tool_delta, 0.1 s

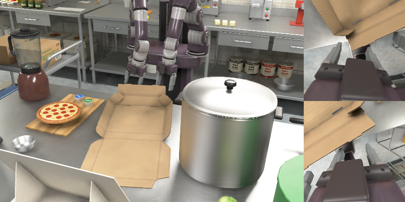R -97 734 1676, -23 97 12, -90 -26 34, 68. L 73 721 1621, -13 99 -7, -76 -6 65, 76. Base. Camera 1681, 0 45 89, 100 -1 0

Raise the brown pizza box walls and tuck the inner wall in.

R506509463501511502475 L510500466500500498476 B500500500
